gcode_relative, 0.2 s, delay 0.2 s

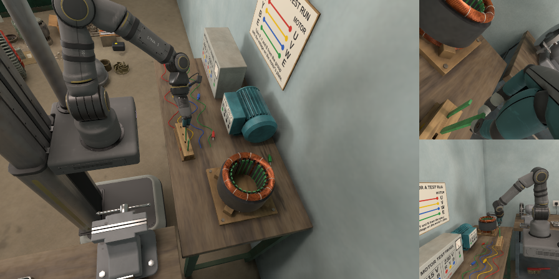R 356 -25 977, 0 -3 -100, 0 -100 3, 1, tips 13 29 104, 13 47 105, 5 37 59. Base. Camera 241 -567 1653, 22 55 -81, 97 -23 11

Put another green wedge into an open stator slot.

G91 G1 X-0.1 Y0.0 Z18.9 A0.0 B0.0 C2.0 S0.0
